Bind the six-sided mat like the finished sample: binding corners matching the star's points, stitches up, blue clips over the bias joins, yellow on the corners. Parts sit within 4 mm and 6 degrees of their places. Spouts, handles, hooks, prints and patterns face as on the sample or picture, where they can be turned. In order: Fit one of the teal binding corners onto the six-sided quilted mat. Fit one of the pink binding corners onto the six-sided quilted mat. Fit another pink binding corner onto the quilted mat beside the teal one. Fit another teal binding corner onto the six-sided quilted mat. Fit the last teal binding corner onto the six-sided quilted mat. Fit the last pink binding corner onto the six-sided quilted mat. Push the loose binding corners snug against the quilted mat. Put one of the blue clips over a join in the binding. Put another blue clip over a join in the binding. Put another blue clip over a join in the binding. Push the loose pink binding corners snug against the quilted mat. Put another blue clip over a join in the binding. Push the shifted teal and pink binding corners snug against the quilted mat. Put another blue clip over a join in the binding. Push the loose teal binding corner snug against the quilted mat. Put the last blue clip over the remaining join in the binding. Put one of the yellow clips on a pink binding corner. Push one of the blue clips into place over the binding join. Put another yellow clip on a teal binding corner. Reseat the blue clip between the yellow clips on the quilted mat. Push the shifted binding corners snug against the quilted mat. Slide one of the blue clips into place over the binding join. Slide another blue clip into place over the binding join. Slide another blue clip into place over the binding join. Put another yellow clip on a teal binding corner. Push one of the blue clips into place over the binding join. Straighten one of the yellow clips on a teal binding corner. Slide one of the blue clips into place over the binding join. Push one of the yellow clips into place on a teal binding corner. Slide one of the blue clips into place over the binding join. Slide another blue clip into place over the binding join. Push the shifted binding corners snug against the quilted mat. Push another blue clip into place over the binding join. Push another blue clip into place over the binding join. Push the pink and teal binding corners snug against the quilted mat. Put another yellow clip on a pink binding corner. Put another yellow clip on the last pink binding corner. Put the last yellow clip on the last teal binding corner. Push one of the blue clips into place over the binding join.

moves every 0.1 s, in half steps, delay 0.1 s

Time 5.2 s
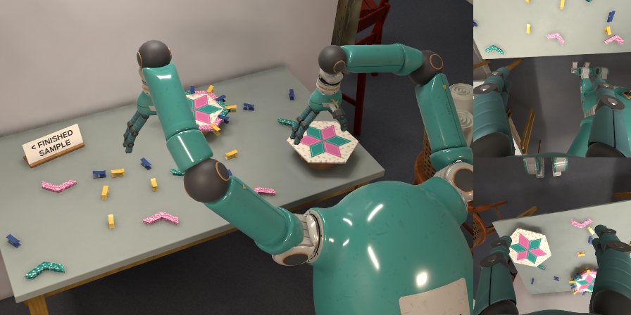C542 R569778592500600500407500464126t500425646i512574647m488574647e638738615 L464753550500600500593500536126t500575645i512426647m488426647e494731492

hold
B502502501
B506507503
B511514506
B516522509
B521528512
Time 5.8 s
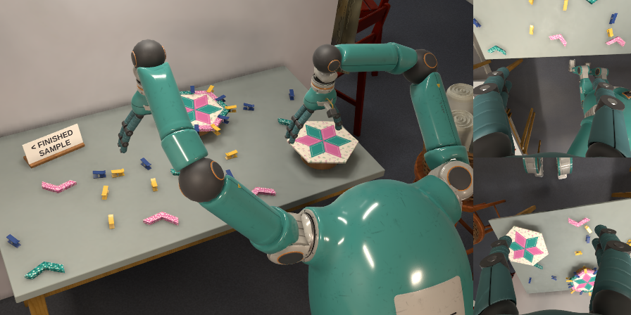C542 R561777593499600500407499462126t500425646i512574647m488574647e630738618 L457753550500600500593500537126t500575645i512426647m488426647e488731492

B524531513
B526533514
B526534514
B526534514
B523531513
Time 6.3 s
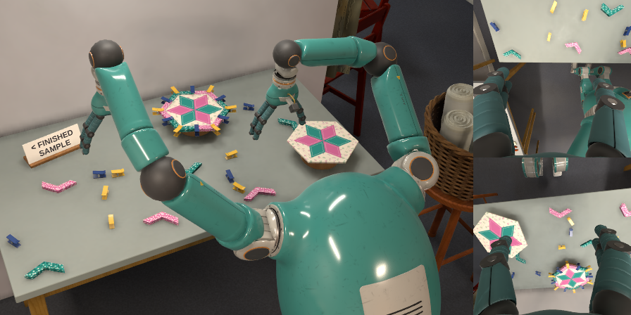C542 R535778596500600500409500458126t500425646i512574647m488574647e603738625 L433753548500600500591500542126t500575645i512426647m488426647e468731492

B520526511
B515519509
B510513506
B505506503
hold
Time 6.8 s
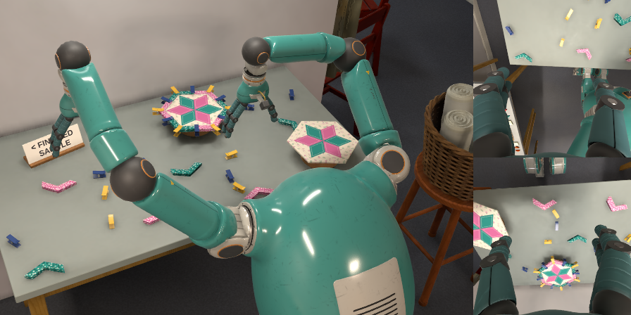C542 R521778598500600500411500455126t500425646i512574647m488574647e588738628 L420753546500600500589500545126t500575645i512426647m488426647e457731491

hold
hold
hold
hold
hold
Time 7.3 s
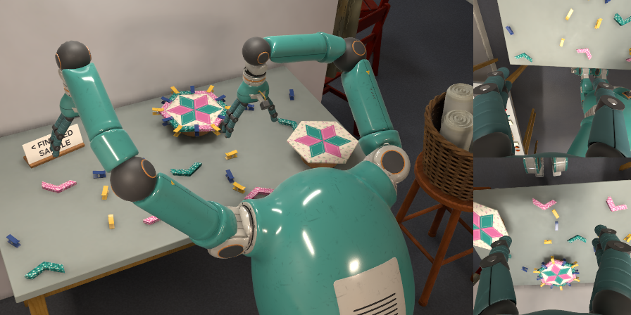C542 R521778598500600500411500455126t500425646i512574647m488574647e588738628 L421753546500600500589500545126t500575645i512426647m488426647e457731491

hold
R510504506496504502500t500505500i500495500m500495500 L495510496t500493500i500507500m500507500
R521512514493512504500 L491522491t500488500i500512500m500512500
R537522526486522508500 L482542483500502500500t500488500i500512500m500512500
R555532538479530511500t500504500i500496500m500496500 L475564475t500493500i500503500m500503500
R570540549470538512500i500496500m500496500 L467584468500504500500t500495502i500504501m500504501
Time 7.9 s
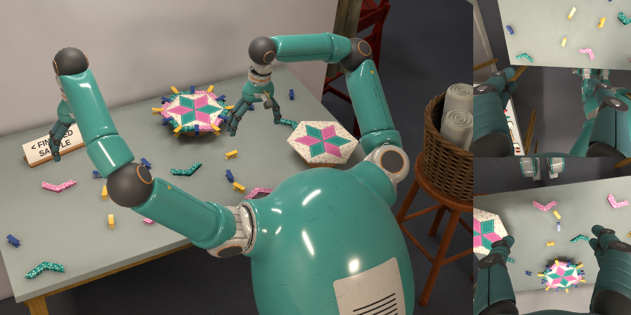C542 R526780600496600495407495463122t500430646i512569647m488569647e595741632 L418758544500600500590500544111t500565646i512437647m488437647e454734488

R580546555465542512500t500503500i500496500m500496500e640558536 L462596464500506500500t500503500i500503500m500503500e485542451
R583548557462544509500t500503500i500496500m500496500e648558518 L460602460t500500499
R586548558461544508500t500503500i500496500m500496500 L458604457498504501500t500499498
R583548557459542504500t500503500i500496500m500496500 L458604457498504501500t500495500i500503500m500503500
R582548558458540502500t500503500i500496500m500496500 L457604458498504501500t500484502i500512501m500512501
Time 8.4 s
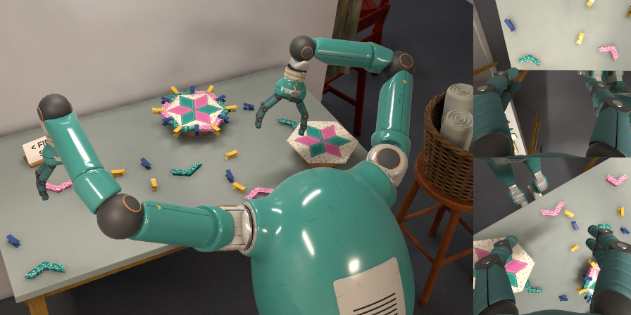C542 R546792614479593469402479505111t500435646i512563647m488563647e631757639 L408783535500600501591500541104t500562646i512441647m488441647e451744476

R582548558456540499500t500503500i500496500m500496500 L457604458498504501500t500497501i500502500m500502500
R584548559455538497500t500503500i500496500m500496500 L456606456498504501500t500502499i500497499m500497499
R583548557454536495500t500503500i500496500m500496500 L458602457501504502500i500493499m500493499
R582550555453534493500t500503500i500496500m500496500 L459602458501504502500
R572544550457528492500t500503500i500496500m500496500 L465588464498504501500
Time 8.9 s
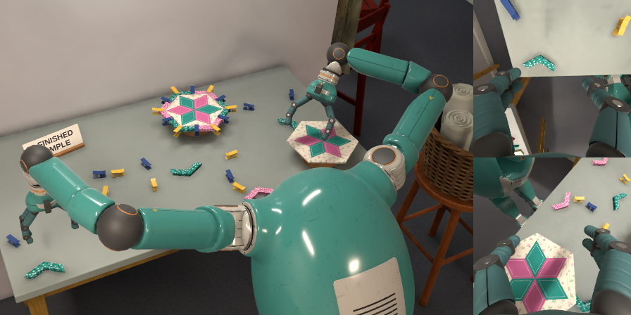C542 R570806631461572442414493550099t500440646i512556647m488556647e661769629 L396814522500600500593500537100t500559646i512442647m488442647e451748472

R563538545461522491500t500503500i500496500m500496500e518510488 L470574471498504501500t500501500
R544526531474516494500t500503500i500496500m500496500 L481550481
R527516517485510497500t500504500i500496500m500496500 L490530490
R513508507492504498500i500496500m500496500 L495514496
R504502503t500504500i500496500m500496500
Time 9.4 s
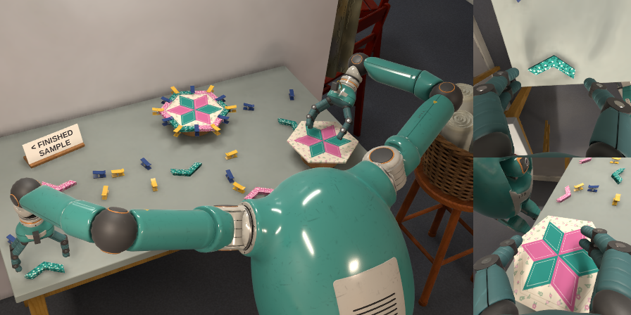C542 R583813639454557432423512563089t500445646i512551647m488551647e664771627 L390829517499600500594501535102t500560645i512441647m488441647e448750473

R498500501t500504500i500496500m500496500
Ri500496500m500496500 L500500500
Rt500504500i500496500m500496500
Rt500504500i500495500m500495500
hold
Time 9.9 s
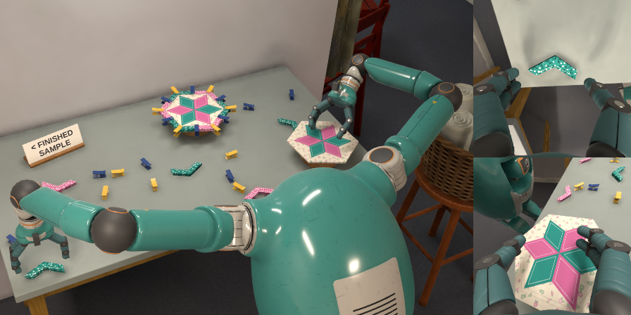C542 R583813639454557432423513562080t500449646i512546647m488546647e663771627 L390829517499600500594501535102t500561645i512441647m488441647e448750473

Rt500504500i500495500m500495500
Ri500495500m500495500 L501504502
Rt500503500i500495500m500495500 L505514504
Rt500503500i500495500m500495500 L507528505
Rt500504500i500495500m500495500 L507542505
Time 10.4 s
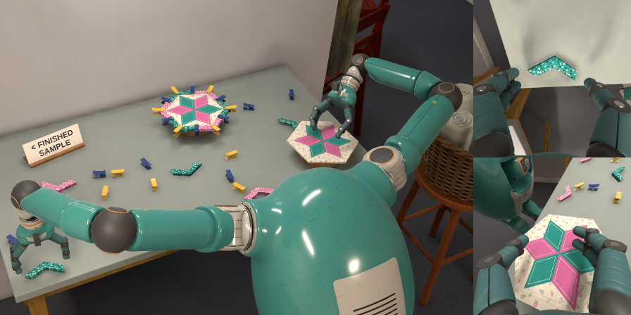C542 R583813639454557432423513562068t500454646i512539647m488539647e663771627 L391831517499600500594501535102t500561645i512441647m488441647e448751474

Rt500504500i500495500m500495500 L504546503
Rt500504500i500495500m500495500 L501536502
Rt500504500i500495500m500495500 L500522500
Rt500505500i500495500m500495500
Rt500505500i500494500m500494500
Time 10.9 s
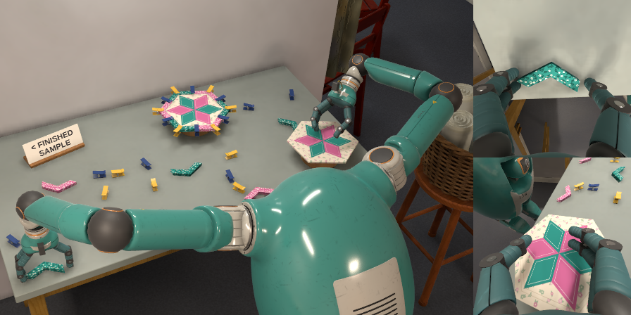C542 R583813639454557432423513562055t500460646i512532647m488532647e663771627 L391840518499600500594501535103t500561645i512441647m488441647e446752475

Rt500505500i500494500m500494500
Rt500505500i500494500m500494500
Rt500506500i500494500m500494500
Rt500506500i500494500m500494500 Lt500499500
Rt500506500i500494500m500494500 Lt500495500i500504500m500504500
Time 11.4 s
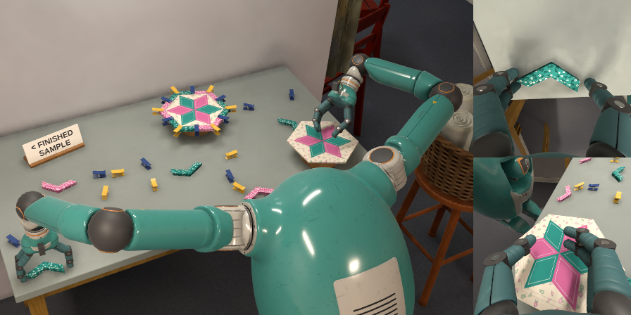C542 R583813639454557432423513562040t500467646i512524647m488524647e663771627 L391840518499600500594501535103t500561645i512441647m488441647e446752475

Rt500506500i500494500m500494500 Lt500487500i500512500m500512500
Rt500506500i500494500m500494500
Rt500506500i500494500m500494500 Li500511500m500510500
Rt500506500i500494500m500494500 Lt500499501i500501501m500501501
Rt500506500i500494500m500494500 Lt500497501i500502501m500502501
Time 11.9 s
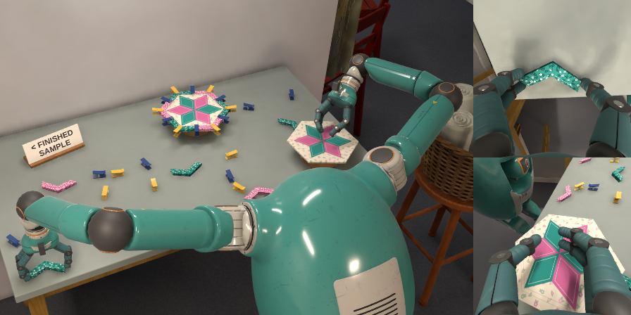C542 R583813639454557432423513562024t500475646i512517647m488517647e663771627 L391840518499600500594501535086t500553645i512450646m488450646e446752475

Rt500506500i500494500m500494500 Lt500493501i500504501m500505501
Rt500506500i500494500m500494500
Rt500506499i500494499m500494499 Lt500490500i500507500m500508500
Rt500506499i500494499m500494499 Li500508500
Rt500506500
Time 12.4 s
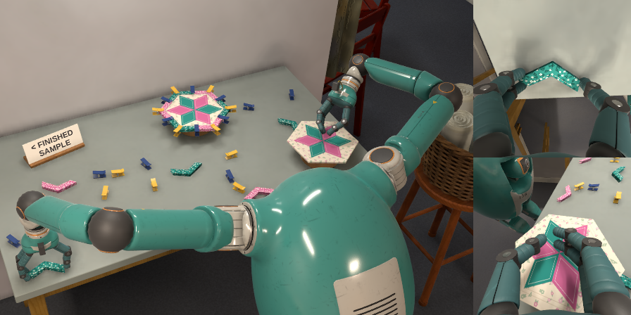C542 R583813639454557432423513562007t500484646i512508647m488508647e663771627 L391839518499600500594501535084t500552646i512451647m488451647e446752475

R500502500t500505500i500497500m500497500 L500504500t500491500i500508500m500508500
R504504503t500505500 L500492500
R505508504t500505500 L503478501500498500500
R504514503t500503499i500498499m500498499 L514468509500494500500
R503518501500498500500t500511495i500491496m500491496 L528470519500488500500
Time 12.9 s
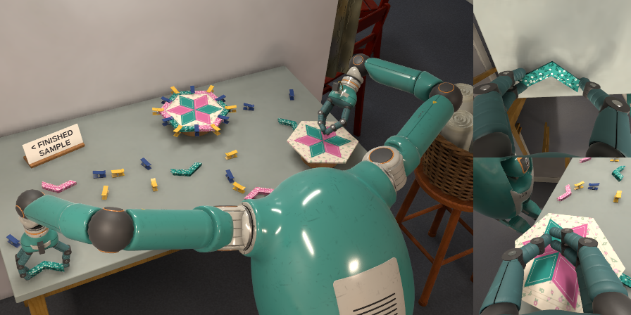C542 R584814640454557432423513562000t500492646i512504647m488504647e663772627 L391838518499600500594501535082t500551646i512451647m488453647e447751475

Rt500519489i500484492m500484492 L549478535500480500500e513488491
R500504500t500521487i500483491m500483491 L568482550500472500500e514488492
Rt500514492i500489494m500489494 L582482560500466500500
Rt500507497i500495498m500495498 L593484568500462500500
Rt500499500i500501500m500501500 L594486572500462500500
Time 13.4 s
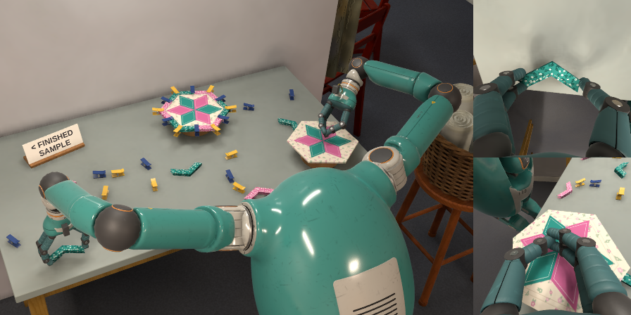C542 R584816640455557431422513562000t500496643i512500645m488500645e663772627 L409831530499600499582502557082t500551646i512451647m488453647e451746473

Rt500498501i500502501m500502501 L594488572500460500500
Rt500499500 L592490573502460499500e481506519
L593490575502460499500e470518525
L594490577502460499500
L593490575499460498500
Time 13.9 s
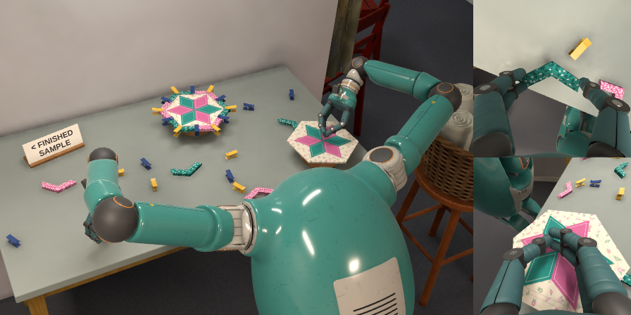C542 R584816640455557431422513562000t500494644i512503646m488503646e663772627 L434828549498600499557502582082t500551646i512451647m488453647e445748480

L587490573499462498500
L583494569500462500500
L583494564500462500500e425626597
L590494565502462499500e440626621
L599492565501462502500e465600646
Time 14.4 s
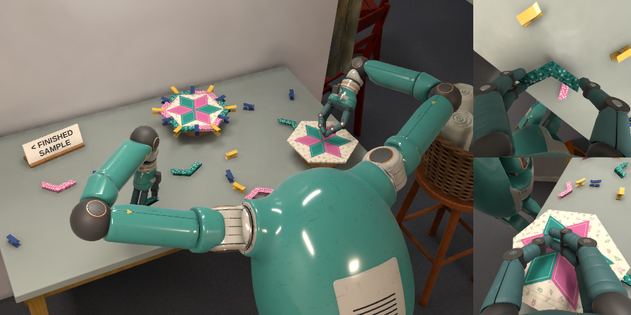C542 R584816640455557431422513562000t500494644i512503646m488503646e663772627 L458825568499600498526502597082t500551646i512451647m488453647e427775504

L607494558500460500500e490572653
Rt500501500i500499500m500499500 L610494552500460500500e510528645
L612494546500460500500e526494636
L613494541500460500500e538478629
Ri500499499m500499499 L614496538500458500500e545474621
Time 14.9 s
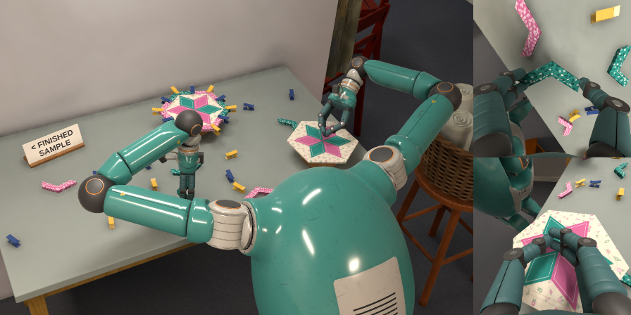C542 R584816640455557431422513562000t500494645i512502646m488502646e663772627 L486823581498600498491502600082t500551646i512451647m488453647e431782542

L614496538502458499500e559476618
L613496537503460501500
L616496537500460500500
L614496538500460500500
L612498539502460499500
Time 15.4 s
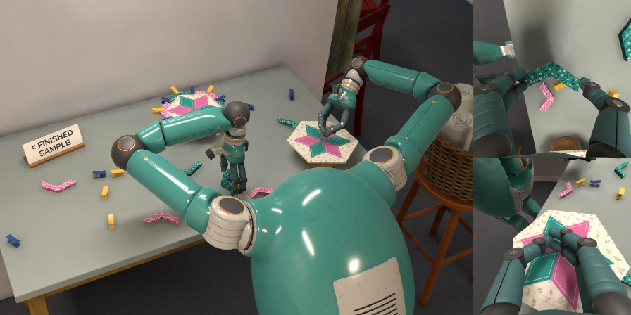C542 R584816640455557431422513562000t500494645i512502646m488502646e663772627 L517822591498600497455502589082t500551646i512451647m488453647e451777572

L611498542503458501500
L612498544502458499500
L613500546502460499500
L609502546500462500500
L607502547501462502500
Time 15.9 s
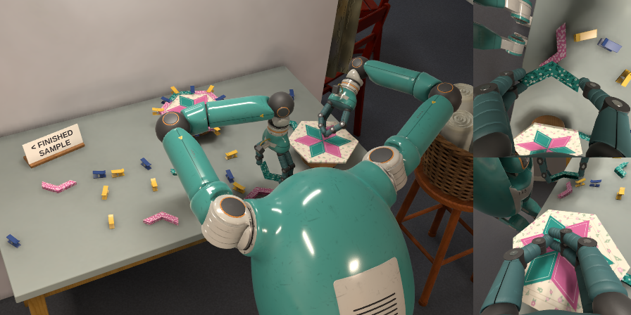C542 R584816640455557431422513562000t500494645i512502646m488502646e663772627 L548822602499600497426501567082t500551646i512451647m488453647e479774589

L596504543503464501500
L581506536502470499500
L557510526502480499500
L535514518
L515512510
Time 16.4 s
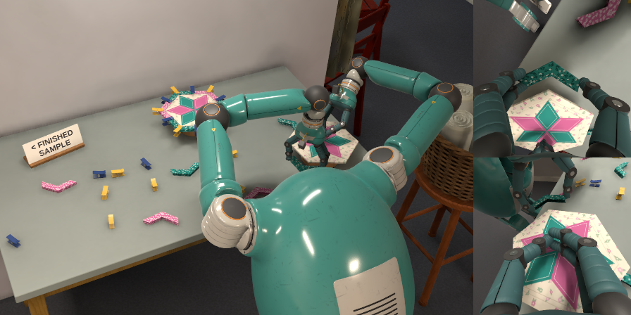C542 R584816640455557431422513562000t500494645i512502646m488502646e663772627 L568824611498600496411500546082t500551646i512451647m488453647e497772594

hold
hold
R500502500
R498510501 L500500500
R495518503
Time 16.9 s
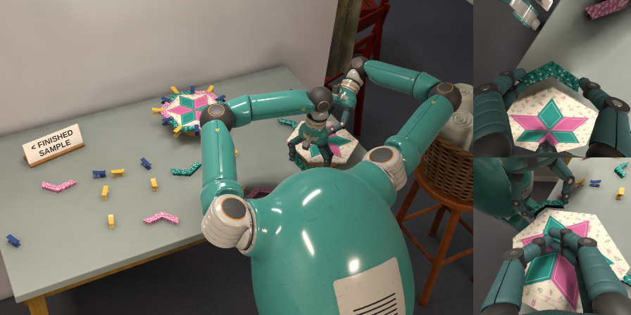C542 R584816640455557431422513562000t500494645i512502646m488502646e663772627 L570825612499600497411500545082t500551646i512451647m488453647e499773594

R494524506 L508500502496500502500
R496524505 L515498506491500505500
R496520502 L518498508
R498514501 L516498509
R500512500 L517500511
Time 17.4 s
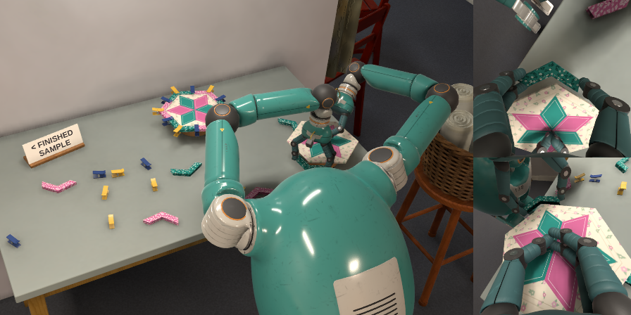C542 R583822641455557431422512562000t500494645i512502646m488501645e662774629 L573825613496600493411500546082t500551646i512451647m488453647e504773594

R503508501m500501501 L517500511
R503494501 L513500507
R503478501 L505500504
R500478500
hold
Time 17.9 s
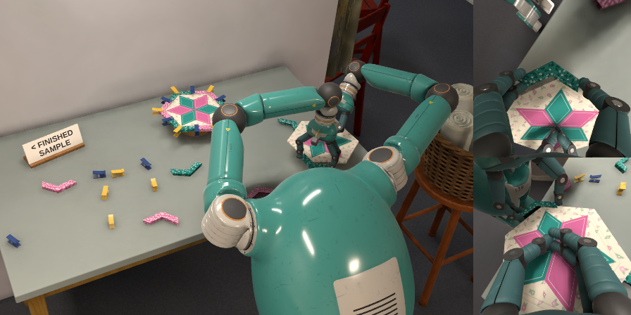C542 R583819641455557431422513562000t500494645i512502646m488502646e662773629 L576825615496600493411500545082t500551646i512451647m488453647e507773595

hold
hold
Lt500506500i500495500m500493500
Lt500508499i500494500
Lt500509498i500493499m500493499
Lt500507499m500493499
